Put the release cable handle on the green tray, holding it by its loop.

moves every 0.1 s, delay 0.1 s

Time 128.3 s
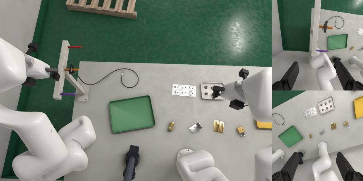C572 R591690298498600506592504460089e590677203 L409675317507599508600493506089e436677240

hold
R492500502501502501500
R481500506502504503500
R466500510503506505500
R455500513503509506500
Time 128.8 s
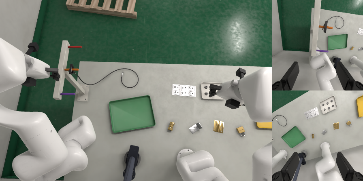C572 R585690300495600508590508457089e589677203 L409675317507599508600493506089e436677240

R447500515503511507500
R446500516503512509500
R445499516503512509500e496497506
R444499517502511509500
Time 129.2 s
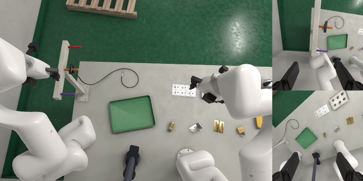C572 R563690306486598514580519443089e586676205 L409675317507599508600493506089e436677240

R445499517501511509500
R444498517501511510500
R444498516500511510500
R445498516499511510500
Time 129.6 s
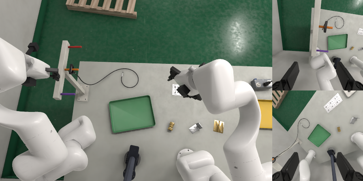C572 R539690314477596517567529431089e583673210 L409675317507599508600493506089e436677240

R445498517498510510500
R445498517498510510500
R445498516497510509500
R445498516497510509500
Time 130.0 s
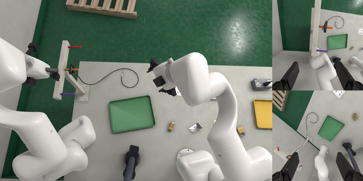C572 R516689321467592518551534421089e579670218 L409675317507599508600493506089e436677240

R446499517496510510500
R444499516495510510500
R444500516494510509500
R444499516494509509500
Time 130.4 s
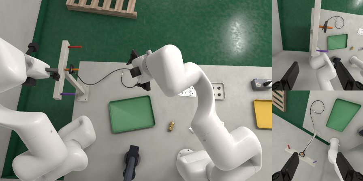C572 R492689328458589517533533412089e574669230 L409675317507599508600493506089e436677240

R445499516493509509500
R445501516493509509500
R444502516492509509500
R445502516491508509500
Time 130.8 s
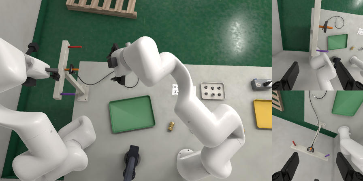C572 R468689335449585514517526405089e567670247 L409675317507599508600493506089e436677240

R445503515490508509500
R443505514490508509500
R448509513490508507500
R454510512491506506500
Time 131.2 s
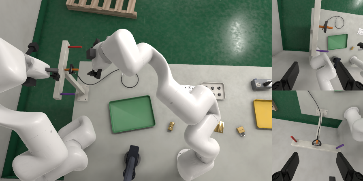C572 R445691341441580507503512401089e555678265 L409675317507599508600493506089e436677240

R463511509492505506500
R474513505494504505500
R485508503497503503500
R493503501
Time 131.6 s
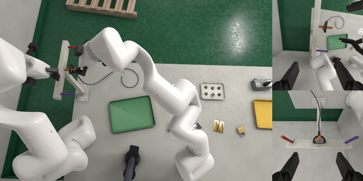C572 R431695344436576503495500400089e544689275 L409675317507599508600493506089e436677240

hold
hold
R499501500500500500478
R495508499
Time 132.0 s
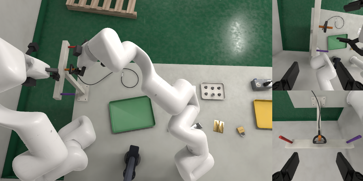C572 R430696344435576503495500400089e543690275 L409675317507599508600493506089e435677240

R489516498500499500500
R484522498
R482523499500499501500
R483520499
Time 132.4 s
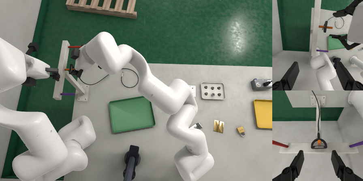C572 R425703343435576503496500400067e541691276 L409675317507599508600493506089e435677240

R487516500
R490511500
R492509500500500500460
R496505500500500500460
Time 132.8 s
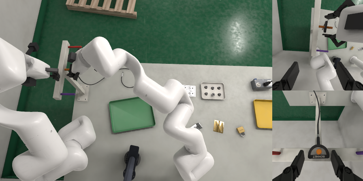C572 R420709343435576502496500400067e538694276 L409675317507599508600493506089e436677240

R498501501500500500460
R500500501
R500502500500500500460
R500500500500500500460
